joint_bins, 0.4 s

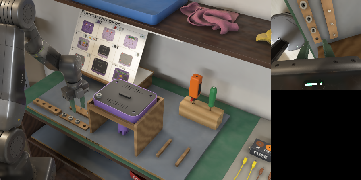R joints 17 38 103 -3 40 125, 437 -188 899, -3 -3 -100, 65 -76 0, 36. Torso joints 482. Camera -757 -458 1908, 79 1 -61, 1 -100 -1

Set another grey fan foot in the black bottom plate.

125 151 131 134 99 127 83 128
